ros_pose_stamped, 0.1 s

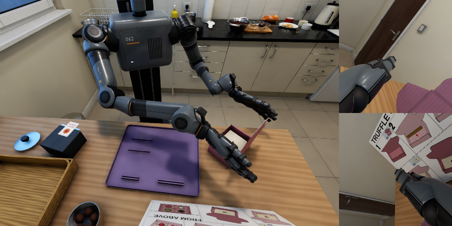R 700 223 1065, 16 99 3, 88 -13 -45, 29, tips 58 103 74, 33 143 96, 6 153 102, -22 144 97. L 545 371 980, 84 -47 -26, -48 -87 1, 28, tips 57 -103 74, 33 -142 96, 6 -153 101, -22 -144 97. Camera 884 -88 1481, -66 18 -73, 27 96 -1
right_pose: {position: {x: 0.6996, y: 0.2225, z: 1.0647}, orientation: {x: -0.620, y: -0.317, z: -0.425, w: 0.578}}
right_gripper: {position: 0.0285}
right_thumb: {thumb_x: 0.0579, thumb_y: 0.1028, thumb_z: 0.0742}
right_index: {index_x: 0.0333, index_y: 0.1428, index_z: 0.0962}
right_middle: {middle_x: 0.0056, middle_y: 0.1529, middle_z: 0.1017}
right_ring: {ring_x: -0.0218, ring_y: 0.1438, ring_z: 0.0967}
left_pose: {position: {x: 0.5454, y: 0.3714, z: 0.9799}, orientation: {x: 0.770, y: -0.194, z: 0.587, w: 0.158}}
left_gripper: {position: 0.0279}
left_thumb: {thumb_x: 0.0575, thumb_y: -0.1031, thumb_z: 0.0740}
left_index: {index_x: 0.0333, index_y: -0.1424, index_z: 0.0963}
left_middle: {middle_x: 0.0056, middle_y: -0.1527, middle_z: 0.1011}
left_ring: {ring_x: -0.0218, ring_y: -0.1439, ring_z: 0.0973}

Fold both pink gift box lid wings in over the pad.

right_pose: {position: {x: 0.6997, y: 0.2223, z: 1.0648}, orientation: {x: -0.621, y: -0.317, z: -0.425, w: 0.578}}
right_gripper: {position: 0.0287}
right_thumb: {thumb_x: 0.0585, thumb_y: 0.1027, thumb_z: 0.0742}
right_index: {index_x: 0.0334, index_y: 0.1430, index_z: 0.0958}
right_middle: {middle_x: 0.0056, middle_y: 0.1527, middle_z: 0.1020}
right_ring: {ring_x: -0.0220, ring_y: 0.1438, ring_z: 0.0966}
left_pose: {position: {x: 0.5721, y: 0.3859, z: 1.0163}, orientation: {x: 0.743, y: -0.131, z: 0.612, w: 0.238}}
left_gripper: {position: 0.0282}
left_thumb: {thumb_x: 0.0575, thumb_y: -0.1031, thumb_z: 0.0741}
left_index: {index_x: 0.0336, index_y: -0.1424, index_z: 0.0963}
left_middle: {middle_x: 0.0056, middle_y: -0.1530, middle_z: 0.1018}
left_ring: {ring_x: -0.0220, ring_y: -0.1440, ring_z: 0.0972}
